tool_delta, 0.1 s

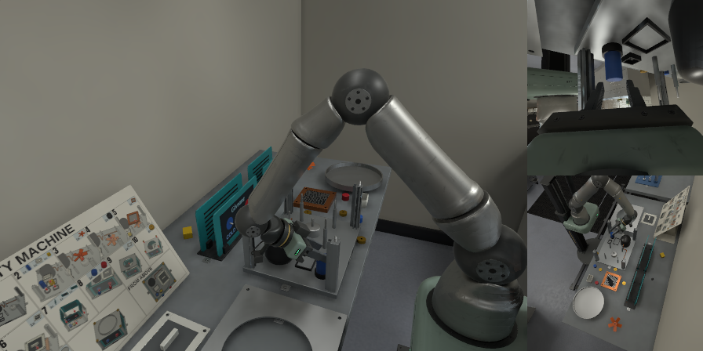R 122 574 695, 76 61 21, -26 -1 97, 41. Base. Camera 671, -2 44 90, 100 5 0

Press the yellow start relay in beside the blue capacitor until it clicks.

R494500495500500500500 B500500500
